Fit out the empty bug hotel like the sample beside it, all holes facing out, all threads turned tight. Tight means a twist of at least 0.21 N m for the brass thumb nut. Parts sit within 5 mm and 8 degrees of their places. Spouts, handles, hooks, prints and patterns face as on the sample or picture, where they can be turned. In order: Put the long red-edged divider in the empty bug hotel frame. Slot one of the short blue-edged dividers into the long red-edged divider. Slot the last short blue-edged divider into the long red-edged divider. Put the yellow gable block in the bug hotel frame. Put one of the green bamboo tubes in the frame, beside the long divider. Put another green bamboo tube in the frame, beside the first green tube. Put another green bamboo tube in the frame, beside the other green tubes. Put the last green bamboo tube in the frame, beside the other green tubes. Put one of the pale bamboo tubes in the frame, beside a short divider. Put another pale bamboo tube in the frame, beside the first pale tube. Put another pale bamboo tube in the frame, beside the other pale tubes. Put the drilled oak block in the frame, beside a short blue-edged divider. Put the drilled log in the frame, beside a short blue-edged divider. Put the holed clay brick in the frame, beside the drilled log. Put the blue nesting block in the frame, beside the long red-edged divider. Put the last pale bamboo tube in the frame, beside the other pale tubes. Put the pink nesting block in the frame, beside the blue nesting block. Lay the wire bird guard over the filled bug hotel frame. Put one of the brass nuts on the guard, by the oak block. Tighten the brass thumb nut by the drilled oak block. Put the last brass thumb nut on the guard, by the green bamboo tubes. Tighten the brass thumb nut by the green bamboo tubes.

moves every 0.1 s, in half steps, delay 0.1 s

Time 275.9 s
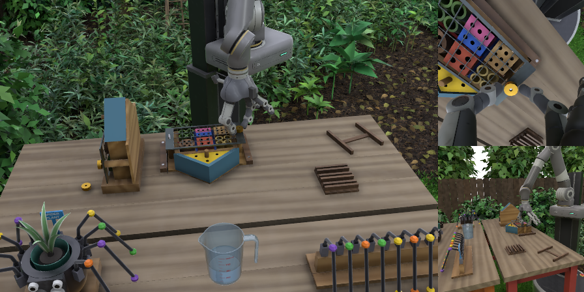C534 R508691563500600500570500572029t500473675i530624657m500525677r470625657e520539617

Rt500504501
R502498499500502500500t500503499i500499501m500496499r500499501
R503500501502508499500t500508497i500493506m500488495r500493506
R501500502502532499500t500511495m500482492
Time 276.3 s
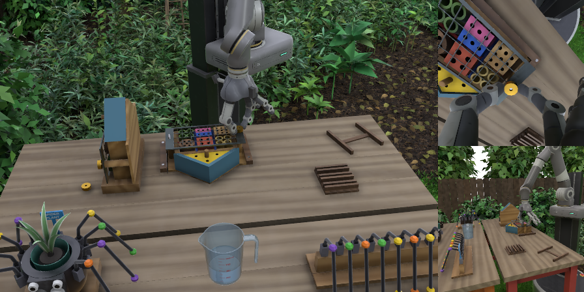C534 R508691563500600500571500570024t500475676i530624658m500522678r470624657e520539616

R500500500500562500500t500512495i500492506r500492506
R500498500500586500500t500512495i500492506m500483493r500492506
R500498500500600500500t500514495i500492506m500480493r500492506
R500498500500606500500i500492505r500492505
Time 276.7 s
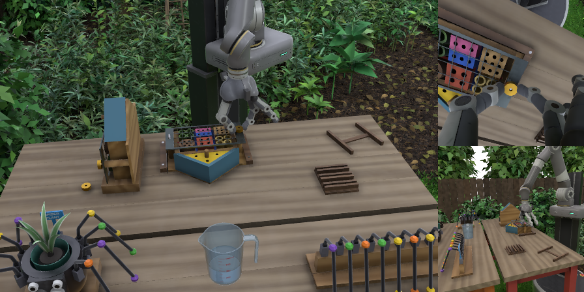C534 R508691563500600500597499524022t500476675i530614666m500521677r470614665e523540616

R500498500500608500500i500492505r500492505
R500498500500608500500i500492505m500480492r500492505e532504498
R500498500501606502500i500492505r500492505
R501498502501606502500i500492504r500492504
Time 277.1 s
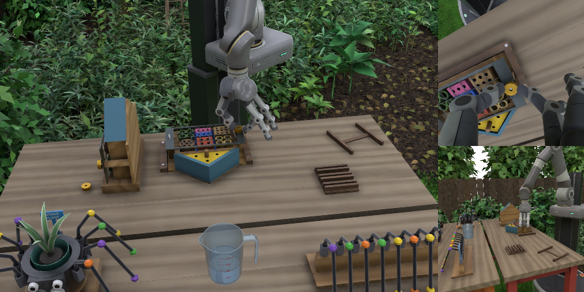C534 R508691563501600500583500444021t500476675i530604672m500521677r470604672e529541615

R500498500500606500500
R500498500500606500500
R501498502500606500500i500497501r500497501
R501498502500608500500
